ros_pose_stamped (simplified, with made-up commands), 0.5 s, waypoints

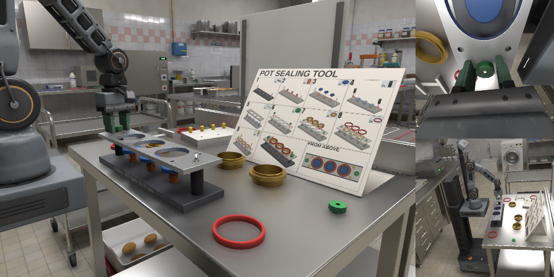R 325 55 105, 0 -1 -100, -98 -21 0, 39. Base. Camera 24 -754 273, 60 76 -24, 78 -62 -1
pose: {position: {x: 0.3247, y: 0.0553, z: 0.1046}, orientation: {x: 0.779, y: -0.627, z: 0.000, w: 0.003}}
gripper: {position: 0.0386}
base: {forward: 0.0000, left: 0.0000, turn_left: 0.000}

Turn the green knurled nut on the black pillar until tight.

pose: {position: {x: 0.3248, y: 0.0556, z: 0.1046}, orientation: {x: 0.998, y: -0.068, z: -0.004, w: 0.002}}
